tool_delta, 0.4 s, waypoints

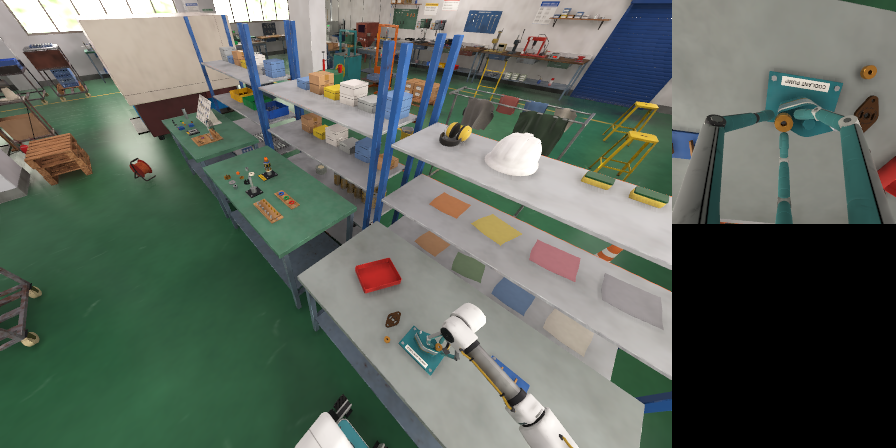R 423 1022 295, 0 100 0, -35 0 94, 35, tips 0 -24 200, 21 12 200, -21 12 199. Base. Camera 1987, 0 71 71, 100 0 0

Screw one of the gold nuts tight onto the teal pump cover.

R500500499500501372499t500500500i500500500m500500500
